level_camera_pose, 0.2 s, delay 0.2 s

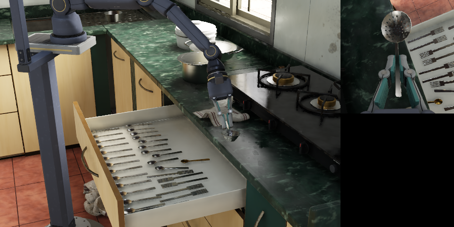R 160 619 1312, 16 80 -58, -99 16 -4, 7. Camera 837, -1 41 91, 100 2 0
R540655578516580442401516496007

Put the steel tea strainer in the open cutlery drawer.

R536654577516580442401516495000
